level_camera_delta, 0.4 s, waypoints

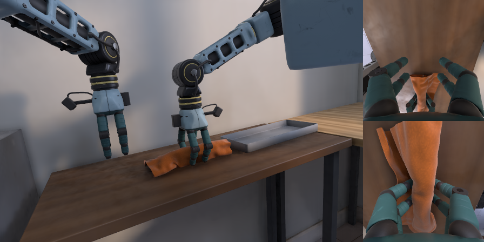R 16 200 531, 0 100 0, 37 0 -93, 22, tips 19 -20 130, 19 19 130, -19 20 130, -19 -21 131. L -172 130 470, 0 100 0, -34 0 94, 59, tips 19 38 131, 19 -38 131, -19 -38 131, -19 38 131. Base. Camera 216, -2 18 98, 99 11 0

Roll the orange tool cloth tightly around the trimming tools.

R500489500500500500492t500503499i500495499m500494499r500506499 L500500500500500500499t500500500i500500500m500500500r500500500 B500500500
